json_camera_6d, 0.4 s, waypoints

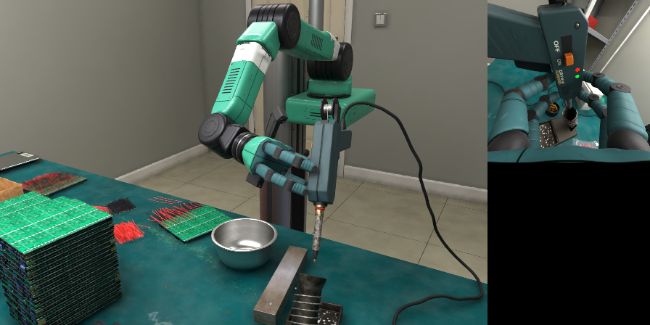R 109 29 626, 61 32 -73, -70 -22 -68, 34, tips 18 -26 145, 18 24 146, -18 22 146, -18 -22 146. Camera 478, -3 -94 -33
{"arm": {"position": [0.109, 0.029, 0.626], "rotation": [0.380, -0.920, -0.093, -0.699, -0.221, -0.680], "gripper": 0.034, "thumb": [0.018, -0.026, 0.145], "index": [0.018, 0.024, 0.146], "middle": [-0.018, 0.022, 0.146], "ring": [-0.018, -0.022, 0.146]}}

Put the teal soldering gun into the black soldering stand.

{"arm": {"position": [0.100, 0.081, 0.618], "rotation": [0.395, -0.910, -0.123, -0.701, -0.212, -0.681], "gripper": 0.020, "thumb": [0.018, -0.002, 0.136], "index": [0.018, -0.009, 0.130], "middle": [-0.018, -0.011, 0.131], "ring": [-0.018, 0.013, 0.129]}}
